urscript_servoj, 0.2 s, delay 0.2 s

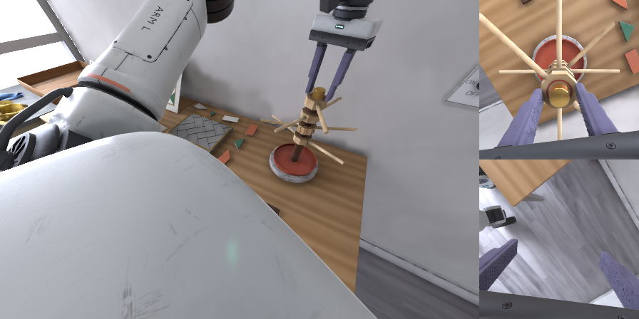R joints 95 42 -72 95 96 -111 -13, 470 -215 290, 0 0 -100, 93 -37 0, 128. L joints 122 29 -121 55 -59 94 -154, 581 290 328, 0 0 -100, -11 99 0, 52. Torso joints 390. Base. Head 53 49. Camera 118 62 556, 40 53 -75, 80 -61 0
servoj([1.6519, 0.7264, -1.2532, 1.6554, 1.6699, -1.9343, -0.2295]) # right
rq_move(0) # right
servoj([2.1239, 0.5009, -2.1156, 0.9600, -1.0371, 1.6490, -2.6823]) # left
rq_move(152) # left
set_torso([0.390])
set_base([0.000, 0.000, 0.0000])
set_head([0.9195, 0.8490])

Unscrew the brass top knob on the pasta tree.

servoj([2.1244, 0.5014, -2.1158, 0.9620, -1.0371, 1.6473, -2.6813]) # left
rq_move(232) # left
set_base([0.000, 0.000, 0.0001])
